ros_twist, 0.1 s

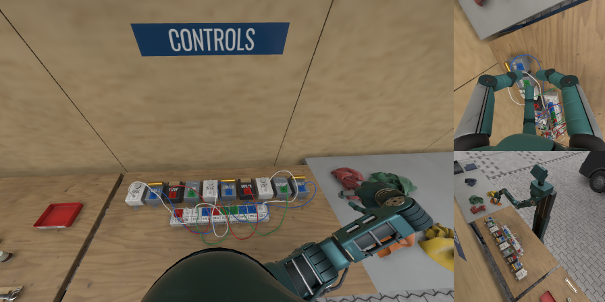R 318 -547 258, 40 -6 -92, -53 80 -28, 27, tips 0 -22 153, 19 11 153, -19 11 153. Base. Camera 110 -13 827, 69 -11 -72, -16 -99 0

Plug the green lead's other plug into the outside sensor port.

twist: {linear: {x: -0.149, y: -0.130, z: 0.062}, angular: {x: -0.06, y: -0.03, z: -0.31}}
gripper: {position: 0.027}
thumb: {thumb_x: 0.000, thumb_y: 0.000, thumb_z: 0.000}
index: {index_x: 0.000, index_y: 0.000, index_z: 0.000}
middle: {middle_x: 0.000, middle_y: 0.000, middle_z: 0.000}
cmd_vel: {linear: {x: 0.000, y: 0.000}, angular: {z: 0.00}}
